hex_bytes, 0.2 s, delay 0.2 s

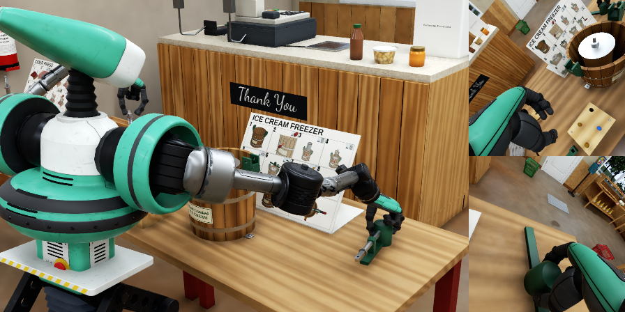R 381 808 1454, 0 100 0, 94 0 35, 48, tips 15 16 124, 24 79 125, 6 79 125, -10 40 62, -21 40 56. L -338 503 1716, -15 99 -7, -88 -16 -45, 24, tips 15 -27 125, 24 -67 125, 6 -67 126, -10 -40 66, -22 -39 60. Base. Camera 846, -2 36 93, 100 4 0

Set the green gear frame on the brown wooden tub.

8007FF7B8800800800A8780080080080080080080080080080180C7EB7F48027EE800800800800800800BDC800800800800800800800800800800800800800800800800800800
